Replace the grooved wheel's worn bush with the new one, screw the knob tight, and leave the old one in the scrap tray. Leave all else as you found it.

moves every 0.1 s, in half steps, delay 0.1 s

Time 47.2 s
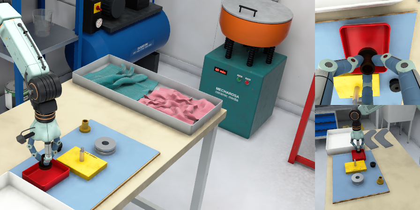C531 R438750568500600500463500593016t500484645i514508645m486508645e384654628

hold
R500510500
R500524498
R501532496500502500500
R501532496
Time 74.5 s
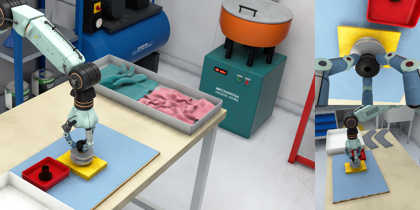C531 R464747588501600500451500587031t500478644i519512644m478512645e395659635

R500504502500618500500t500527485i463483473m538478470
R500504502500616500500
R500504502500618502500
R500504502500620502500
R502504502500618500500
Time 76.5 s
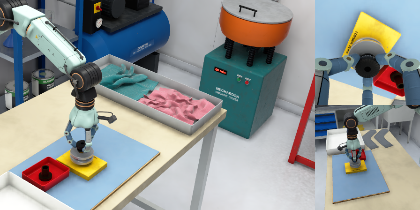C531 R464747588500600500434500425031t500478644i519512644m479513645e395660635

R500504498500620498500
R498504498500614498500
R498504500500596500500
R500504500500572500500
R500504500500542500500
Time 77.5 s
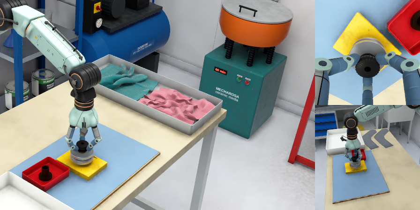C531 R464747588501600500407501537031t500478645i519512644m479513645e395660635

R500502500500472500500t500499500i501500500m499500500
R500504500498444500500t500497500i502502500m498502500
R500504500498418500500t500496500i504502500m497503500
R500500502500398502500t500489501i511506501m492506501
R500498502500392502500t500487501m491506501
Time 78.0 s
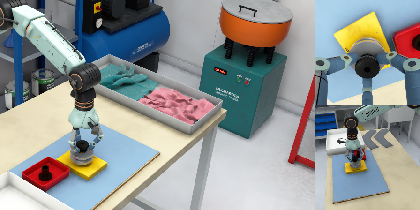C531 R464747588501600500401501489039t500473645i522514645m475515645e395659635

R500498500500392500500t500491501i508504501m493504501
R500498500500390500500t500497501m497501501
R500498500500392500500
R500500502500392500500i501500501
R500500502500390500500
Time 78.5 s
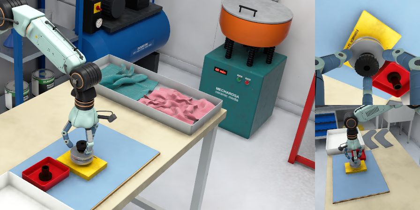C531 R464747588500600500458500409058t500463647i531518646m467519647e395659636

R500500500500390500500
R500500500500390500500
R500500500500390500500
R500498500500390500500
R500500500500392500500
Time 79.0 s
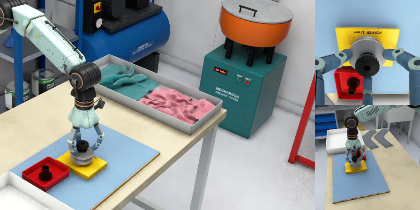C531 R464747588501600500556499417058t500463647i532519647m468519647e395659636

R500500500500390500500
R500500500500390502500
R500500500500392502500
R500500500500390500500
R500500500500390500500
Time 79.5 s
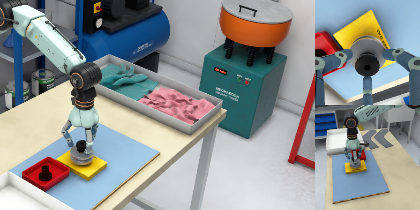C531 R464747588500600500600500506058t500463647i532519647m468519647e395659636

R500500500500390500500
R500500500500390500500t500505500i496497500m505497500
R500500500500390500500t500509498i489494497m511494497
R500500500500392500500t500504500i496498500m504498500
R500500500500392500500t500510497i487493496m513493496
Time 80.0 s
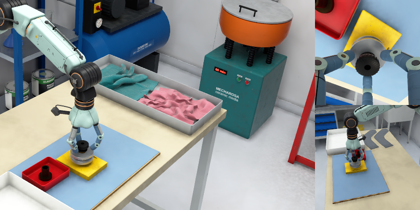C531 R464747588500600500545500589045t500469646i526515646m474515646e395659636

R500500500498394500500t500504501i497499501m503498501
R500502500498410500500t500506501i497498501
R500500500500430500500t500497501i502500501m499501501
R500500500500460500500t500510495i486491493m515492493
R500500500500492500500t500522489i472483482m529484482
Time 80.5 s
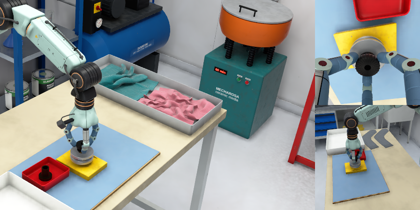C531 R464747588500600500467500594037t500473646i523514646m477513646e395659636

R500500500500526500500t500523488i470482480m530483480
R500498498500556500500t500520490i473483483m527485483
R500498498500582500500i474484484m525485485
R500498498500602500500t500519491m525484484
R498498500500608498500t500522489i470482480m528482481
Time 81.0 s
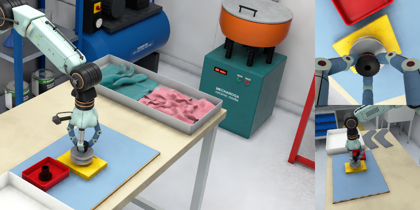C531 R464747588500600500512500599032t500477645i521513645m480512645e395659636

R498498500500610498500t500525487i467480476m531480477
R500498500500610500500t500528484i464479472m535478473
R500498500500608500500
R500498500500610500500
R498498500502610500500m534479473
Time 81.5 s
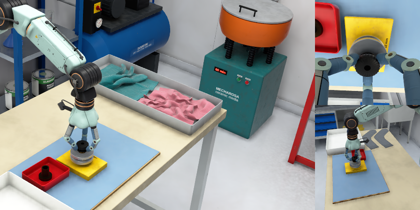C531 R464747588500600499591500541031t500477645i520513645m480512645e395659636

R500498500500610498500
R500498500500610498500
R500498500500610500500
R500498500500610500500
R500498500500608500500
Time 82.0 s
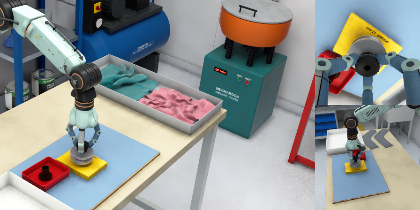C531 R464747588500600500582500443031t500476645i520512645m480512645e395660636

R500498500500610498500
R500498500500610498500
R500498500500610500500
R502498500500610500500
R502498500500608500500
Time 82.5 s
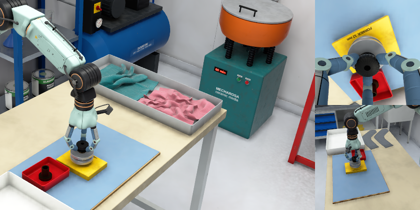C531 R464747588500600500493500400031t500476645i520513645m480512645e395659636

R500498500500610500500
R502498500500612500500
R502498500498610500500
R502498500498610500500
R502498500500608500500
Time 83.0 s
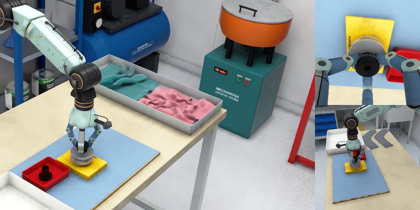C531 R464747588500600500411500455031t500477645i520513645m480512645e395659636

R502498500500606500500i466478473m534478473
R500498498500590500500
R500498498500570500500
R502498498500540500500
hold
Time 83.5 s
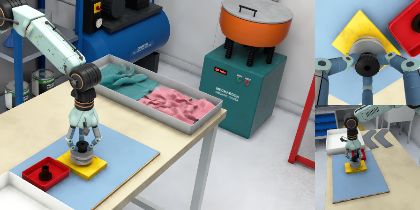C531 R464748589500600500406500534031t500477645i520513645m480512645e395659636

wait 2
Rt500515493i480487489m519487489
R500498498500496500500t500499500i499500500m501500500
R500498498500472500500t500498500i502501500m498501500
R500498500500442500500t500496500i503502500m497502500
R500500500500416500500t500490501i509504500m492505500
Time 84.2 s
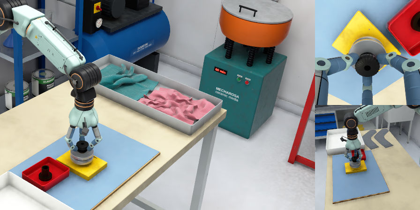C531 R464747588500600500404500529035t500475645i521515646m478512646e395660636

R500500500500400500500t500488501i511504500m490506500
R500500500500394500500t500492501i509503501m492505501
R500500500500392500500
R500502500500390500500i501500501m499501501
R500502500500390500500t500500501
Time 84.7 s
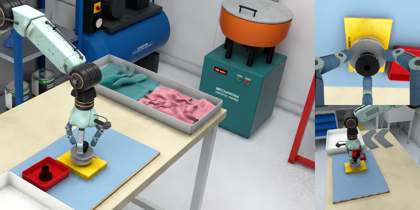C531 R464747588500600500418500442057t500463646i532519646m468518646e395659636

R500500500500390500500
R500498500500390500500
R498500500500392500500
R500500500500392500500
R500500500500390500500
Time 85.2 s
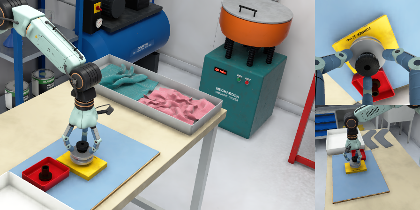C531 R464747588500600499508499400058t500463647i532518647m468519647e395659636

R500500500500390500500
R500500500500390500500
R500500500500390500500
R500500500500390500500
R500500500500390502500
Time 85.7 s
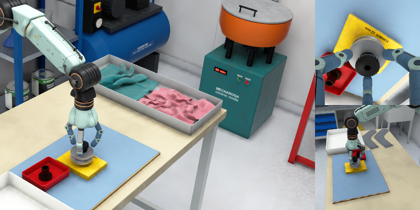C531 R464747588501600500590499456058t500463647i532518647m468519647e395659636

R500500500500392502500
R500500500500392500500
R500500500500392500500
R500500500500390500500t500505500i496498500m504497500
R500500500500392500500t500509498i490494497m510494497
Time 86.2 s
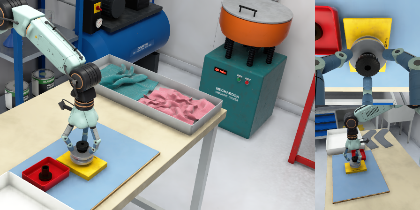C531 R464747588500600500584500555058t500463647i532518647m468519647e395659636

R500500500500392500500t500504500i496498500m504498500
R500500500500390500500t500510497i488493496m512493496
R500500500500394500500t500504500i498499501m502499501
R500500500498410500500t500502500i498499500m502499500
R500500500498430500500t500510497i487492495m514493495
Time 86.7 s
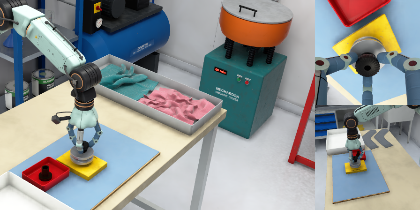C531 R464747588500600500497500600036t500474645i522513645m478512645e395660636

R500500502500460500500t500523489i471483482m529484482
R500500500500492500500t500530483i464479472m537480472
R498498500500526500500t500526485i467481476m534483476
R498498500500556500500t500520490i474485483m527487484
R498498500500582500500
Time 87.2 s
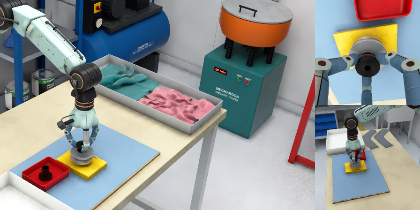C531 R464747588500600499473501596031t500477644i520512644m479510644e395659636

R498498500500600498500t500522488i470482479m531485480
R498498500500610498500t500526485i467480475m534483476
R500498500500610500500t500527484i465480473m535482474
R500498500502610500500
R500498500500610500500t500526485
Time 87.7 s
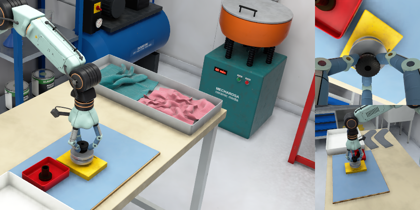C531 R464748588500600499559500581031t500477644i520512644m479511644e395659636

R500498500500610500500
R500498502500608500500
R500498500500608500500
R500498500500610500500
R500498500500608498500
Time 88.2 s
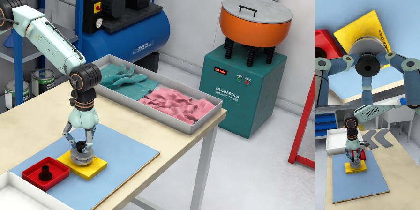C531 R464748588500600500600500490031t500477644i520512644m479511644e395660636

R500498500500612500500
R500498500500610500500
R502498500500610500500
R500498500500608500500m535483474
R500498500500610500500
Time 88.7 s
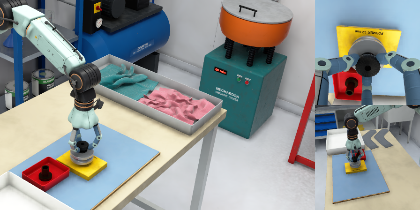C531 R464748588501600500543500410031t500477644i520512644m479511644e395659636

R500498500500610500500
R500498498500612500500
R500498498500610500500
R500498498500610500500
R500498498500608500500
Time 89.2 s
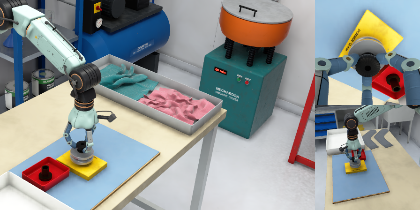C531 R464748589501600500444500417031t500477644i520512644m479511644e395659636

R500498498500610500500
R500498498500610500500m536484474
R498498498500608500500
R498498498500592500500
R498498498500570500500
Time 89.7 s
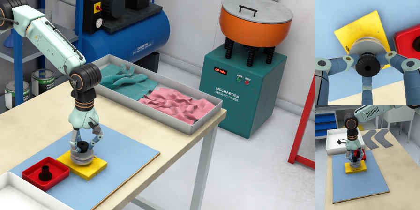C531 R464748589501600500400501504031t500477644i521512644m479511644e395659636

R498498498500540500500
R498498500500514500500
hold
hold
Rt500520490i472484482m528487483
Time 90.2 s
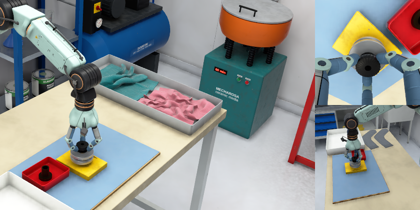C531 R464748589501600500407501537031t500477644i521512645m479511644e395659636

R498498498500494500500t500507498i489494496m511495496
R498498498500470500500t500499500i501500500m499500500
R498498500500444500500t500497500i503501500m498502500
R498500500500418500500t500496500i504502500m497503500
R500500500500398500500t500490501i510505501m493507501
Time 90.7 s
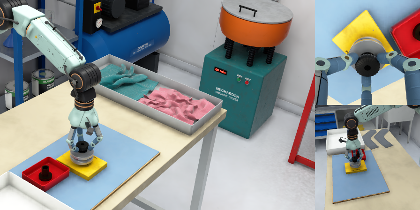C531 R464748588501600500400501508037t500474645i523514645m476512645e395659636

R500500500500392500500t500489501i510505501m492506501
R500500500500390500500t500492501i507504501
R500500500500392500500
R500500500500392500500t500499501
R500500500500392500500
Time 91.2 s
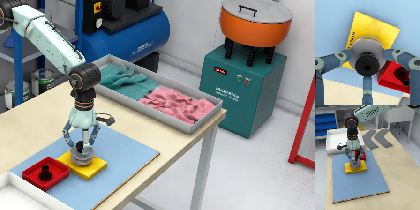C531 R464747588501600500440500420057t500464646i532518646m469518646e395659636

R500500500500390500500
R500500500500390500500
R500500500500392500500m500500501
R500500500500392500500
R500500500500390500500
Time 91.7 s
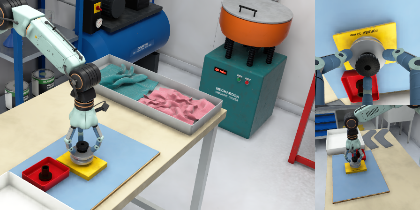C531 R464747588501600500538500407058t500463647i532519646m468519646e395659636

R500500500500390500500
R500500500498390500500
R500500500498390500500
R500500500500390502500
R500500500500390502500
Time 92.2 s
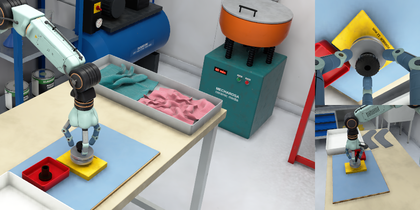C531 R464747588501600500599499485058t500463647i532519646m468518647e395659636

R500500500500390500500
R500500500500390500500
R500500500500392500500t500505500i497498501m504498500
R500500500500390500500
R500500500500392500500i496498500
